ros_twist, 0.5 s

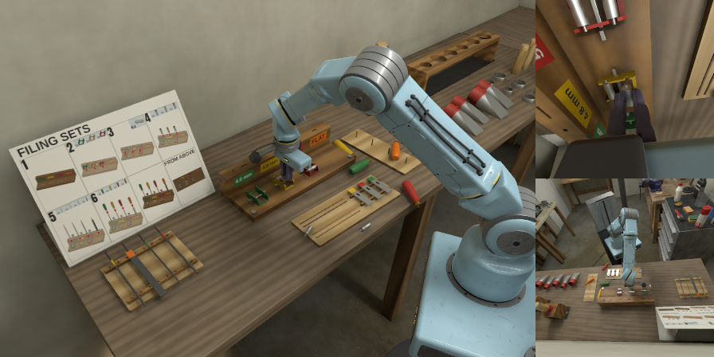R 591 -120 65, 0 0 -100, -89 45 0, 11. Camera 260 765 819, 31 -71 -63, -92 -39 -1

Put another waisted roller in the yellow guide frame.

twist: {linear: {x: 0.000, y: 0.000, z: -0.018}, angular: {x: 0.09, y: -0.05, z: 0.00}}
gripper: {position: 0.000}
